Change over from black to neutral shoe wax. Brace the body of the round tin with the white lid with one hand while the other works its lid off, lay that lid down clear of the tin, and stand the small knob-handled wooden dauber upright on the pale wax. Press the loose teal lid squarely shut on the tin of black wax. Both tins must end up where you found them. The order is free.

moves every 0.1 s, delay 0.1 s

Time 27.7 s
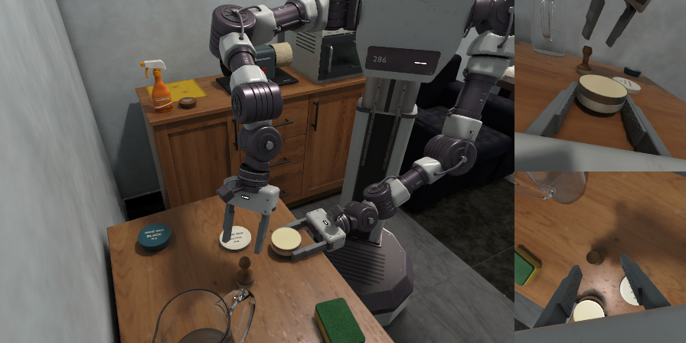C536 R490640369483591462409500542066e486547451 L513658389409500459459500591072e630625441

hold
R502499499
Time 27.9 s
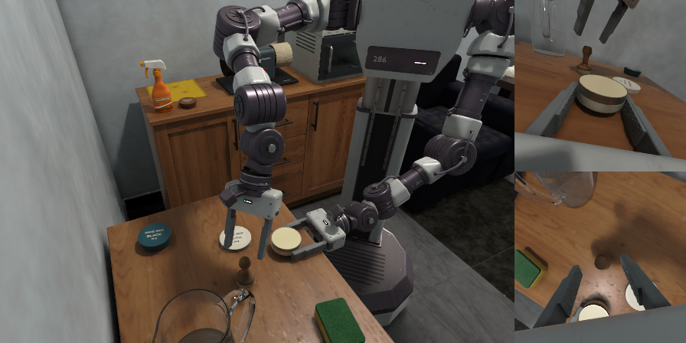C536 R490639366483590461408500540066e488547448 L513658390409500459459500591072e630625441

hold
hold
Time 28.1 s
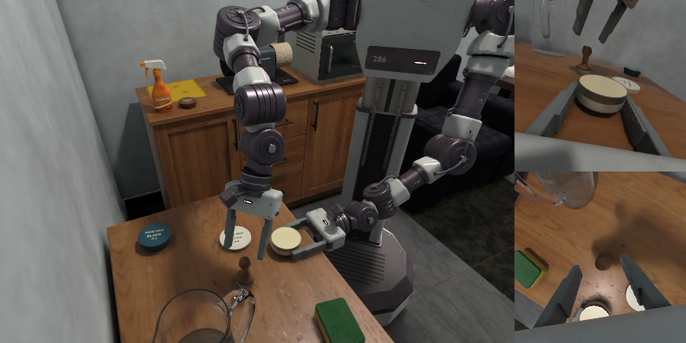C536 R490639366483590461408500540066e488547448 L513658390409500459459500591072e630625441

R500507498500500500495
R500515496500500500488
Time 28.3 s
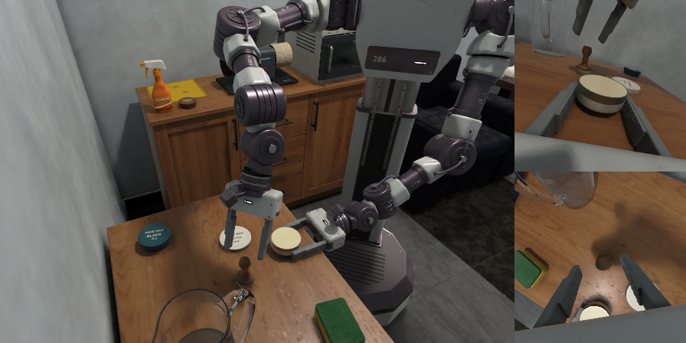C536 R490639366483590460408500540066e488547448 L513658390409500459459500591072e630625441

R499521496
R500521496500500501493
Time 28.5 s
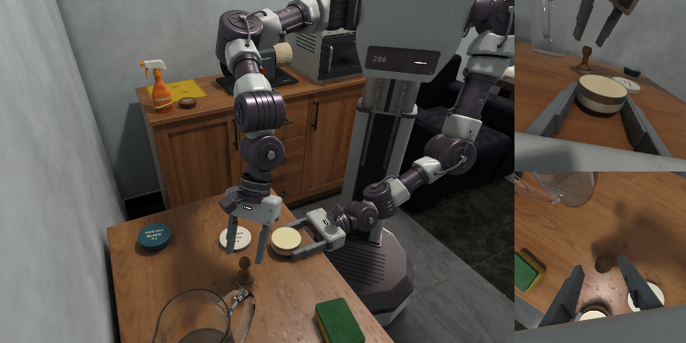C536 R490643365483590461408500540054e490549447 L513658390409500459459500591072e630625441

R500519498
R501515500
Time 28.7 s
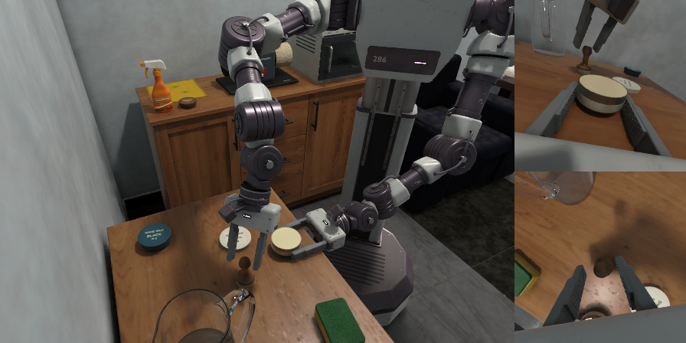C536 R490648364482590461408500540050e491552446 L513658390409500459459500591072e630625441

R500508501
hold
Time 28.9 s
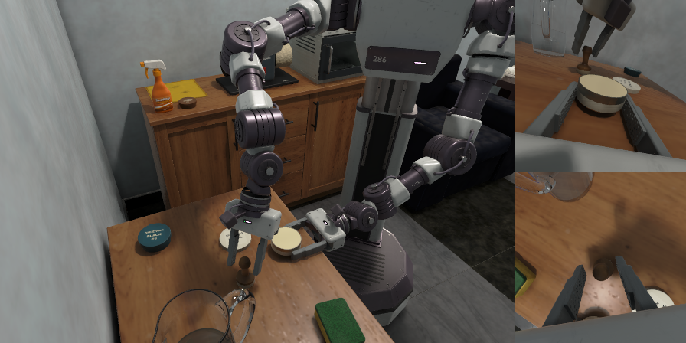C536 R490650364482590461408499540050e492555445 L513658390409500459459500591072e630625441

hold
R501498501500500500466
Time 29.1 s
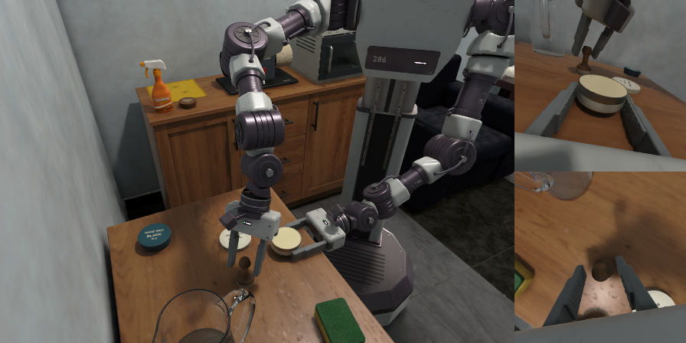C536 R490651364482590461408499540050e492556445 L513658390409500459459500591072e630625441

hold
hold
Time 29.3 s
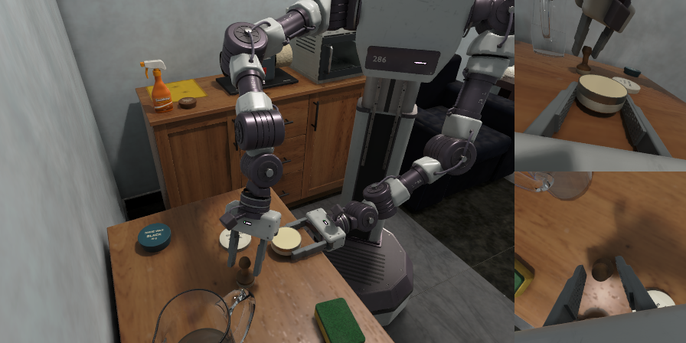C536 R490651364482590461408500540047e492555445 L513658390409500459459500591072e630625441

hold
hold
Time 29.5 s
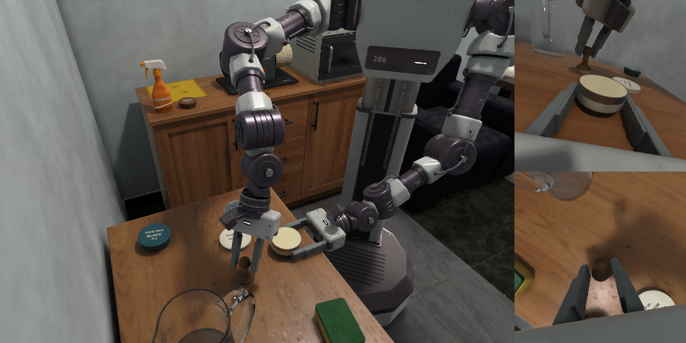C536 R490651364482590461408500540031e492555445 L513658390409500459459500591072e630625441

hold
R502499501
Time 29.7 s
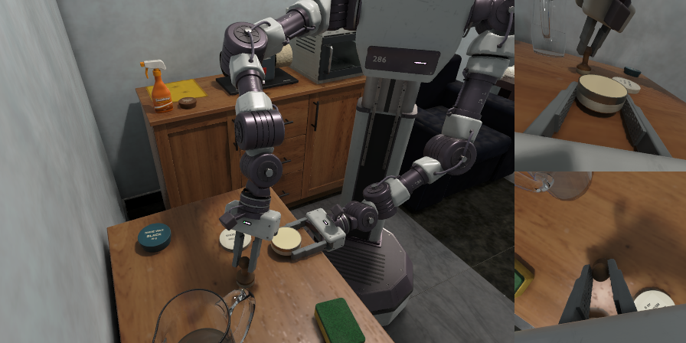C536 R489651364482590461408500540026e492555445 L513658390409500459459500591072e630625441

hold
R502497501 L501498501500500500509
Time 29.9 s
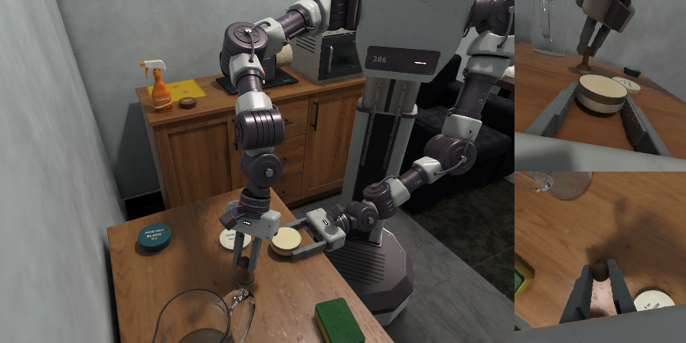C536 R490651364482590461408500540025e492555445 L513658390409500459459500591072e630625441

R502488501
R503476503
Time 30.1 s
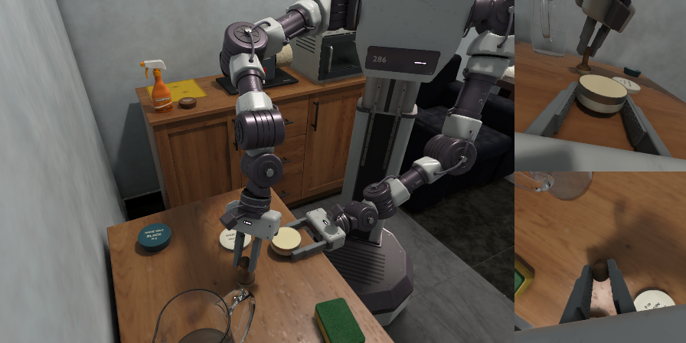C536 R490650364482590461408499540025e492555445 L513658390409501459459500591073e630625441

R509467509499499500500
R517465517500498500500
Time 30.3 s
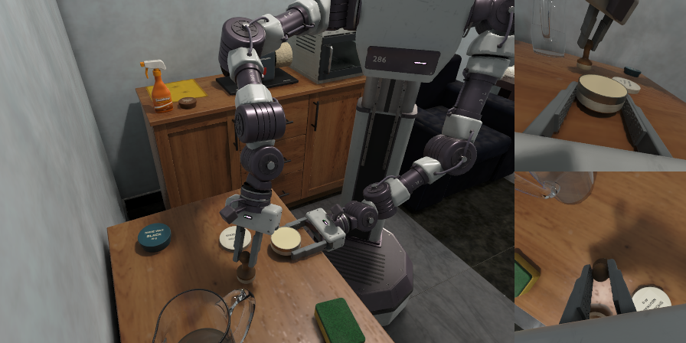C536 R490645364482590461408500540025e491553446 L513658390409501459459500591073e630625441

R528473528500497500500
R537483536501496500500e489487511
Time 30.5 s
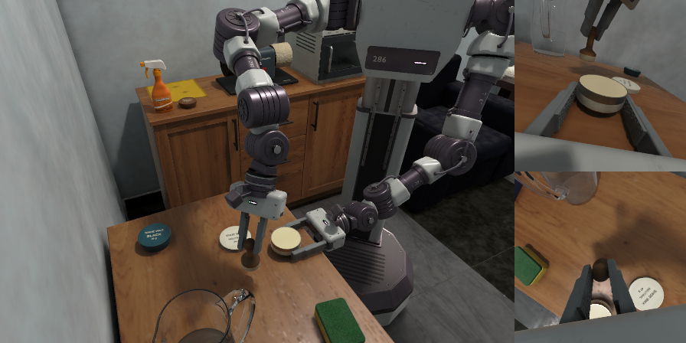C536 R494638368483590460408500539025e488548448 L513658390409501459459500591073e630625441

R542494543501495500500e491491510 L502499500
R541499542501495500500
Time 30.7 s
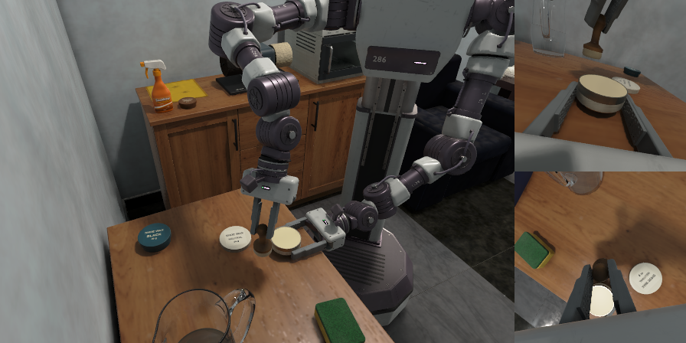C536 R501636375484590459407500536025e485546451 L513658390409501459459500591073e630625441

R535505536501496500500
R527510526501497500500
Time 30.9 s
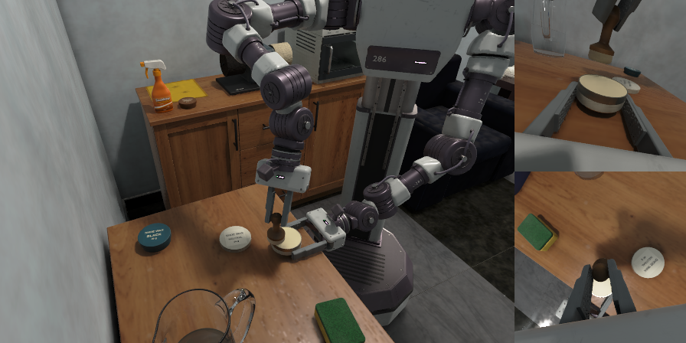C536 R509636383485590459406500533025e484544453 L513658390409500459459500591073e630625441

R516513515
R507514506
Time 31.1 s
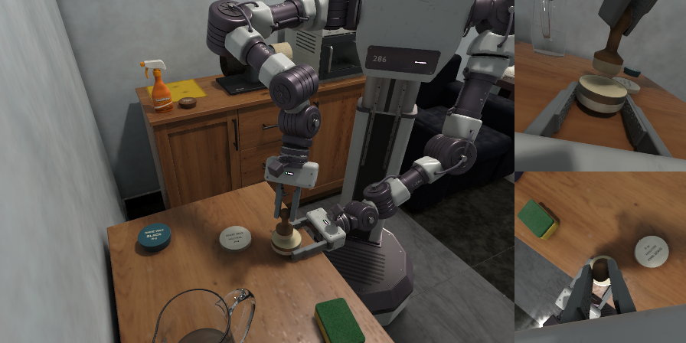C536 R514638388486590459405499531025e484545453 L513658390409501459459500591073e630625441

R502512501
R501511501
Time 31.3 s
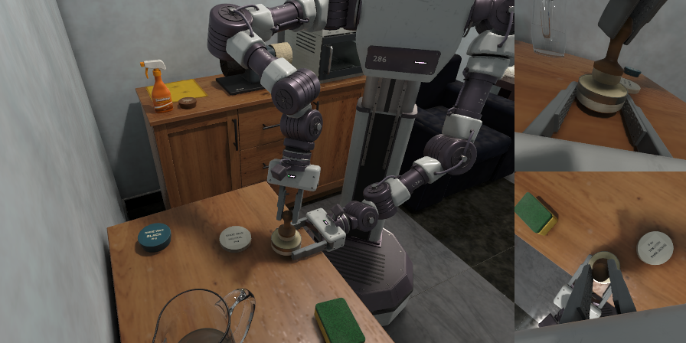C536 R514641388486590459405499531025e484547453 L513658390409501459459500591073e630625441

R501509501
R501510502
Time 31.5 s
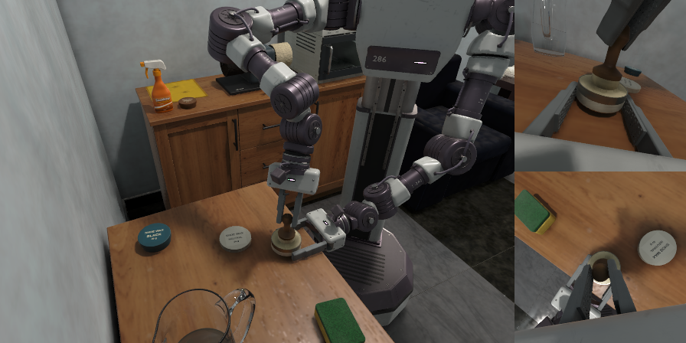C536 R514643388486590459405500531025e484549453 L513658389409501459459500591073e630625441

R501509502
hold
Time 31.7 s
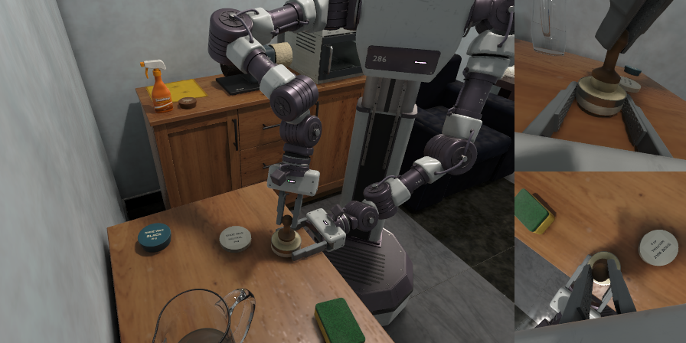C536 R514644388486590459405500531025e484550453 L513658390409502459459500591074e630625440

hold
hold
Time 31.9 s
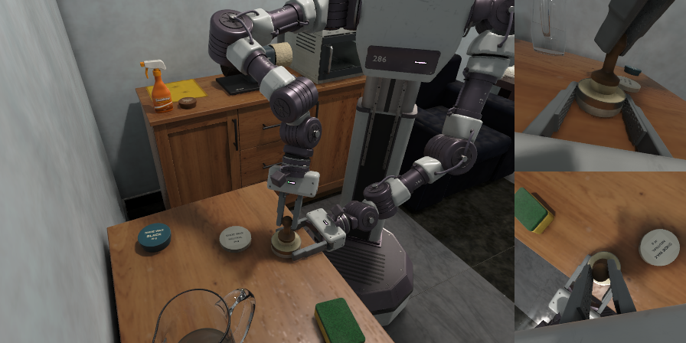C536 R514645388486590459405500531025e484550453 L513658390409502459459500591074e630625441

hold
R501501502 L501496501499500502520
R501500502500500500523 L502496501
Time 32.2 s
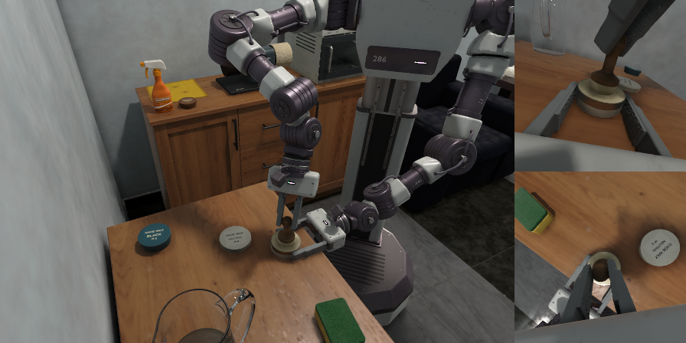C536 R514645388486590459405500531025e484550453 L513658390409501459459500591073e630625441

L512497505
R501497501500500500526 L525499511
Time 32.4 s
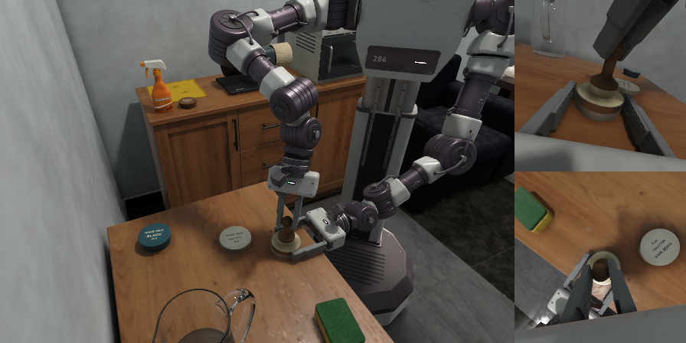C536 R514645388486590459405500531029e484550453 L513657390409499459459500591084e630625441

R502488502 L539496518
R504477504500500500518 L547491522500500500500
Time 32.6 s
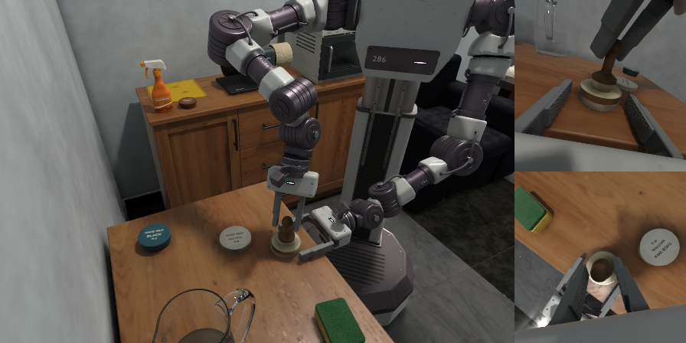C536 R514645388486590459405500531045e484550453 L519657392409500459459500591094e635627441

R505466509 L551489524
R506460515500500500508 L548488524
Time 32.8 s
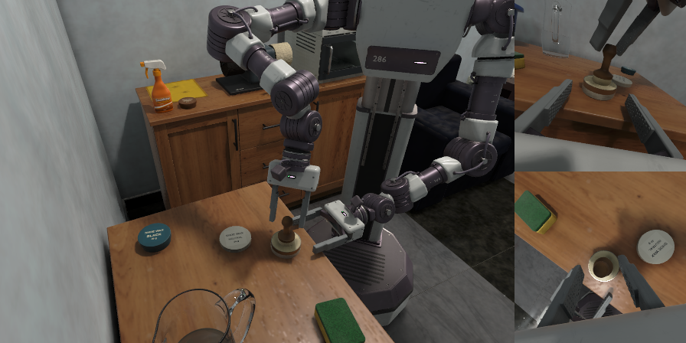C536 R515640389486590459405500531059e484548454 L528655396409500459459500591094e647629443

R507459521e496471506 L538489519
R507464524500500500506e497473506 L527492513
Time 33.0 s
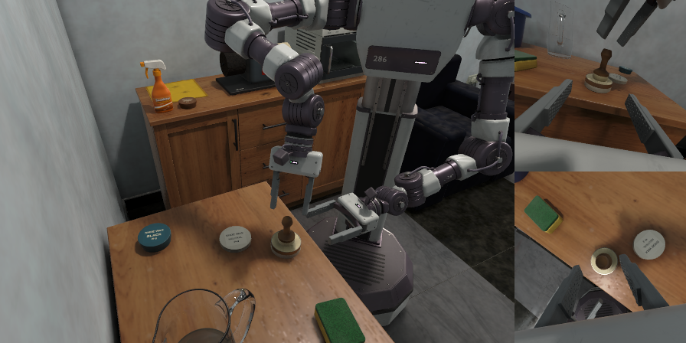C536 R516631392487590459405500531067e482543455 L538653401409500459459500591094e658629445

R507472521 L514496506
R505482516501500500500 L505499503
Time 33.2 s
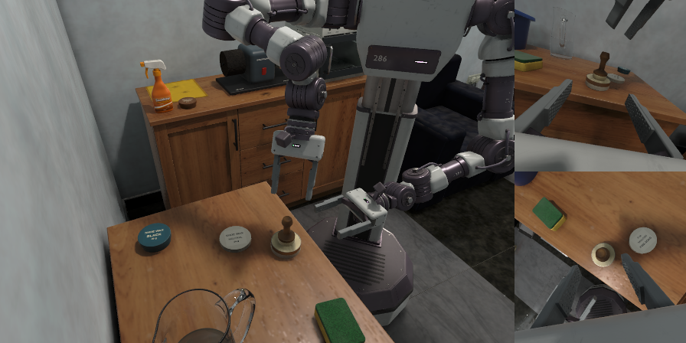C536 R517624397487590458405500531069e482537457 L542651403409500459459500591094e664629446

R503490509
hold
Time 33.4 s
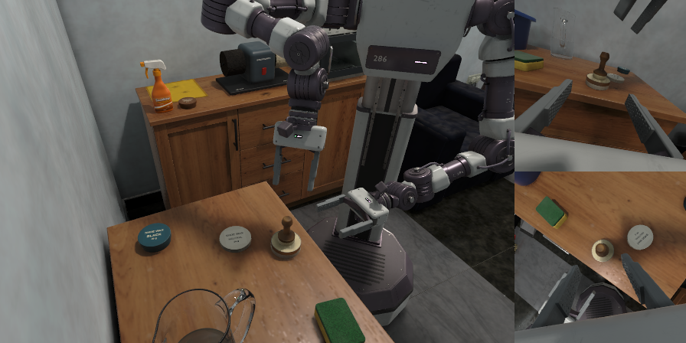C536 R518621400487590459405500531069e481534458 L543651403409500459459500591094e666629447

hold
hold
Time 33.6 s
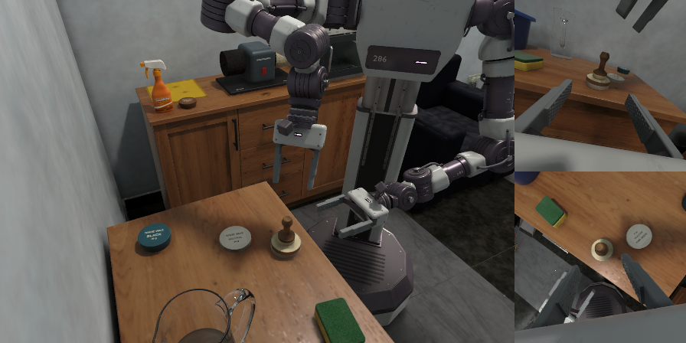C536 R518621400487590459405500531069e481534458 L543651403409500459459500591094e666629447

hold
hold
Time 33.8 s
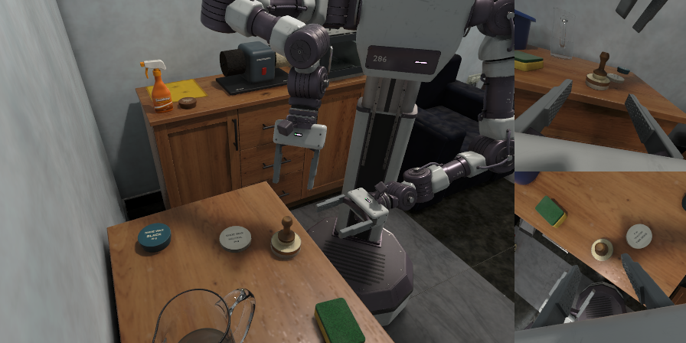C536 R518621400487590459405500531069e481534458 L543651403409500459459500591094e666629447

hold
hold
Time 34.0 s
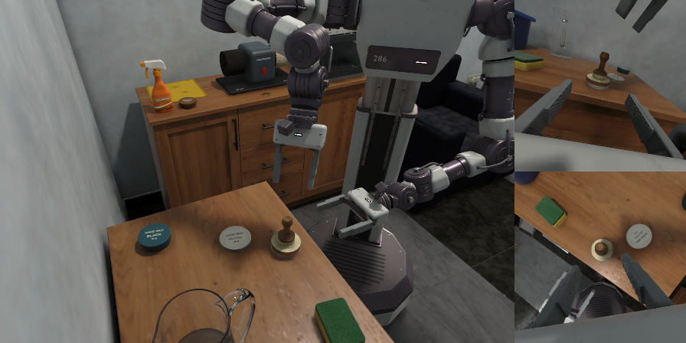C536 R518621400487590459405500531069e481534458 L543651403409500459459500591094e666629447

hold
hold
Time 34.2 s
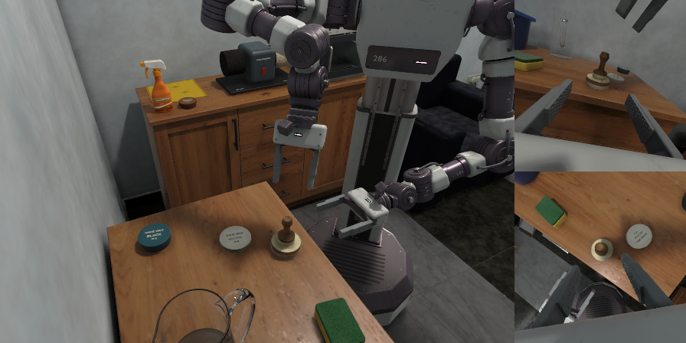C536 R518621400487590459405500531069e481534458 L543651403409500459459500591094e666629447

done
